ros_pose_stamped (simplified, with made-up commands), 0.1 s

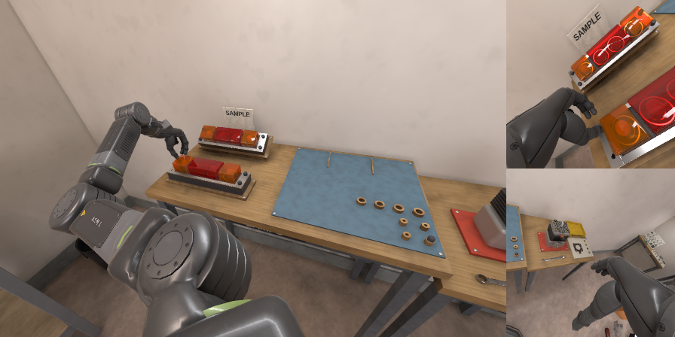R 431 -58 337, 0 0 -100, 100 0 0, 96, tips 15 -12 123, 21 106 124, 4 106 125, -13 107 122, -28 104 102. L 13 813 73, 0 0 -100, -71 -70 0, 20, tips 15 -29 125, 24 -64 125, 6 -64 125, -10 -42 64, -22 -39 59. Base. Head 69 36. Camera 62 85 485, 25 76 -61, 93 -36 -7
right_pose: {position: {x: 0.4310, y: -0.0575, z: 0.3375}, orientation: {x: 0.708, y: 0.707, z: -0.001, w: 0.001}}
right_gripper: {position: 0.0960}
right_thumb: {thumb_x: 0.0149, thumb_y: -0.0120, thumb_z: 0.1231}
right_index: {index_x: 0.0211, index_y: 0.1056, index_z: 0.1242}
right_middle: {middle_x: 0.0040, middle_y: 0.1063, middle_z: 0.1253}
right_ring: {ring_x: -0.0125, ring_y: 0.1067, ring_z: 0.1216}
right_little: {little_x: -0.0281, little_y: 0.1043, little_z: 0.1022}
left_pose: {position: {x: 0.0127, y: 0.8130, z: 0.0729}, orientation: {x: -0.923, y: 0.385, z: -0.002, w: 0.000}}
left_gripper: {position: 0.0198}
left_thumb: {thumb_x: 0.0151, thumb_y: -0.0292, thumb_z: 0.1246}
left_index: {index_x: 0.0238, index_y: -0.0641, index_z: 0.1251}
left_middle: {middle_x: 0.0064, middle_y: -0.0641, middle_z: 0.1255}
left_ring: {ring_x: -0.0101, ring_y: -0.0417, ring_z: 0.0643}
left_little: {little_x: -0.0218, little_y: -0.0392, little_z: 0.0591}
base: {forward: 0.0000, left: 0.0000, turn_left: 0.000}
head: {pan: 1.201, tilt: 0.621}

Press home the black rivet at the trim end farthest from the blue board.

right_pose: {position: {x: 0.4310, y: -0.0572, z: 0.3375}, orientation: {x: 0.707, y: 0.707, z: -0.002, w: 0.000}}
left_pose: {position: {x: 0.0157, y: 0.8167, z: 0.0671}, orientation: {x: -0.923, y: 0.384, z: -0.002, w: 0.000}}
left_gripper: {position: 0.0194}
left_thumb: {thumb_x: 0.0149, thumb_y: -0.0292, thumb_z: 0.1246}
left_index: {index_x: 0.0238, index_y: -0.0642, index_z: 0.1251}
left_middle: {middle_x: 0.0064, middle_y: -0.0646, middle_z: 0.1255}
left_ring: {ring_x: -0.0102, ring_y: -0.0412, ring_z: 0.0647}
left_little: {little_x: -0.0208, little_y: -0.0394, little_z: 0.0600}
